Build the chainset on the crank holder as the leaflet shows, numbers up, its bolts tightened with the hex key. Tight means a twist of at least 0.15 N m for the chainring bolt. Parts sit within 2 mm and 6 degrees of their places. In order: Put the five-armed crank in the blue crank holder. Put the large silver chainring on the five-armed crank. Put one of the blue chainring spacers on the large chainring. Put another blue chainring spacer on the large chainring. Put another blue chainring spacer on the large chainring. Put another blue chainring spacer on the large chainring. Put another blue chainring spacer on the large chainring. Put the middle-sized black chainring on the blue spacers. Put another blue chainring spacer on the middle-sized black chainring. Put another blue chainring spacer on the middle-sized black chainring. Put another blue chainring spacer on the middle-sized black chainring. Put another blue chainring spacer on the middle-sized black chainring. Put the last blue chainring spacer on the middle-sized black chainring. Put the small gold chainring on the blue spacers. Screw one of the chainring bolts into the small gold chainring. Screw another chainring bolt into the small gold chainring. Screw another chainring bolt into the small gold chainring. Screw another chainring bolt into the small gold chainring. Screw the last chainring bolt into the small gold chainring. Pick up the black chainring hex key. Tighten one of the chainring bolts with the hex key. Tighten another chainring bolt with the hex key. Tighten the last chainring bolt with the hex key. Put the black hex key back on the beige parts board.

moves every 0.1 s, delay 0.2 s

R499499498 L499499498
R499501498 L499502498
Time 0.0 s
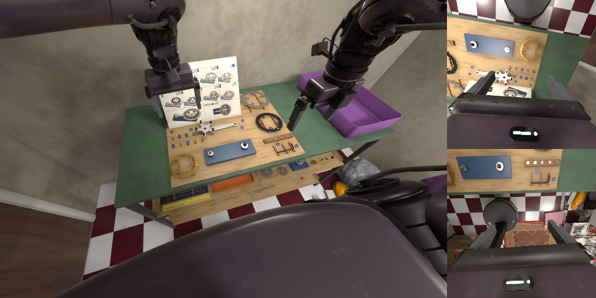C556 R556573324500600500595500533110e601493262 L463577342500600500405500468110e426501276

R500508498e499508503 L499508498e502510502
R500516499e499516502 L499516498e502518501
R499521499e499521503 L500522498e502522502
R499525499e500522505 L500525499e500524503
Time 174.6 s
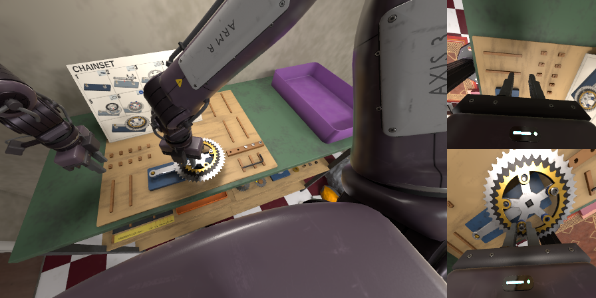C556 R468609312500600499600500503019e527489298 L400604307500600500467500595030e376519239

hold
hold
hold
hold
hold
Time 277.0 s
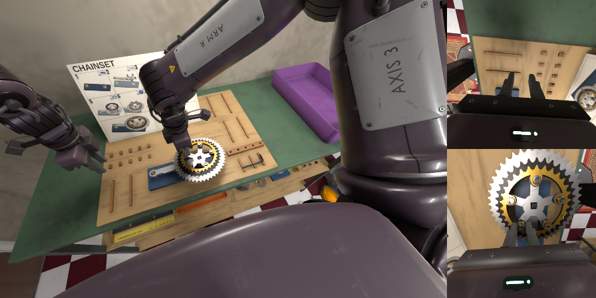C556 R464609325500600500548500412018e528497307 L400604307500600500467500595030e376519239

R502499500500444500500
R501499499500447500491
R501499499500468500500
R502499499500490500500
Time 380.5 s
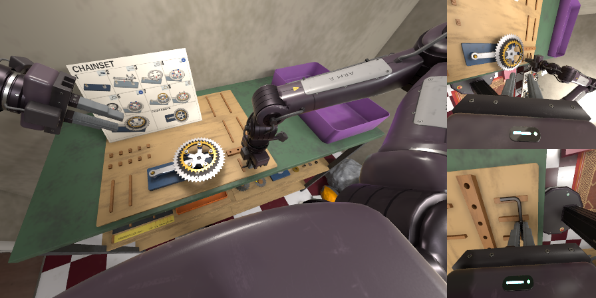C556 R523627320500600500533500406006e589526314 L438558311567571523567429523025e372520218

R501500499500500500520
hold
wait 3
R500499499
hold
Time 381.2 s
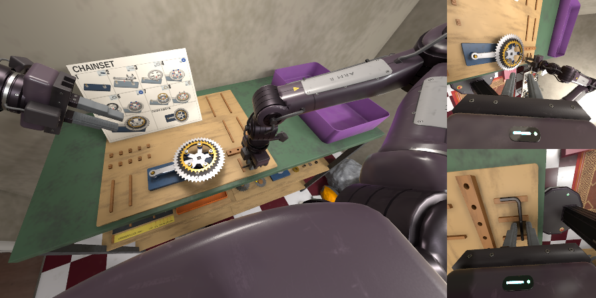C556 R523627320500600500533500406025e590526314 L438558311567571523567429523025e372520218

R500495499
R500489499
R501475499
R500459500
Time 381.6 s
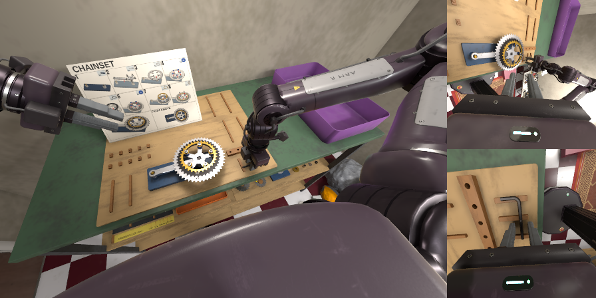C556 R523626320500600500533500406026e590526314 L438558311567571523567429523025e372520218

R500451499
R501451498e505481487
R501463499e502483490
R500479499e499488494
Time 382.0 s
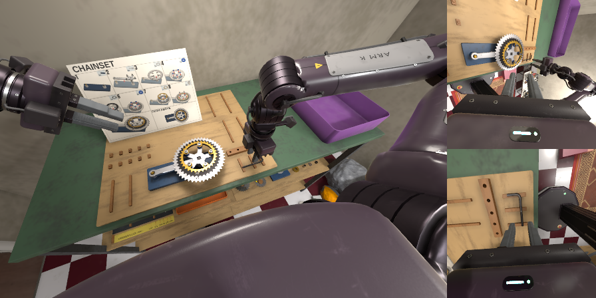C556 R523608320500600500533500406026e593521309 L438558311567571523567429523025e372520218

R500491500e498493498
hold
R501500499
hold
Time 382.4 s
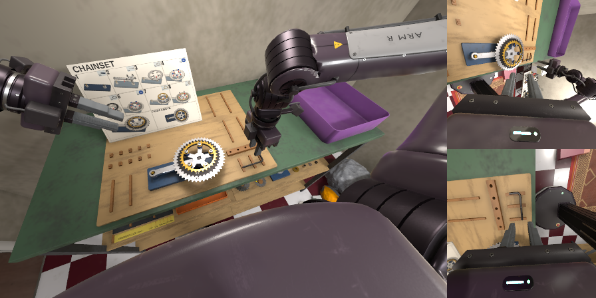C556 R523600320500600500533500406026e594515306 L438558311567571523567429523025e372520218

hold
hold
hold
hold
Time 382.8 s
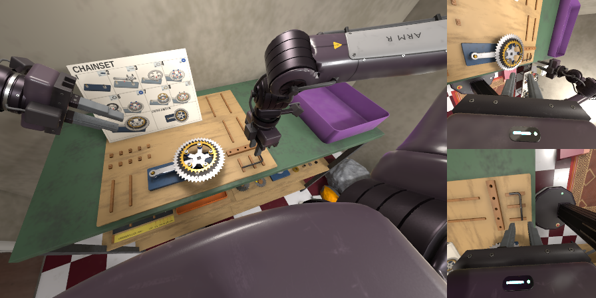C556 R523600320500600500533500406026e594516306 L438558311567571523567429523025e372520218

hold
hold
hold
hold
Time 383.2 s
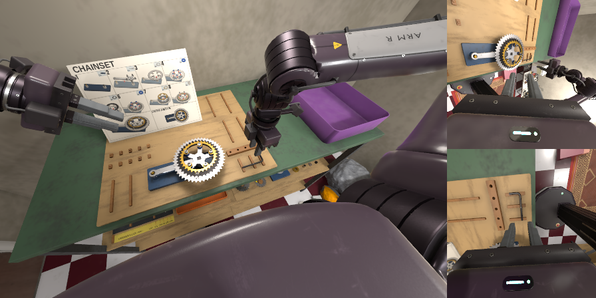C556 R523600320500600500533500406026e594516306 L438558311567571523567429523025e372520218

done
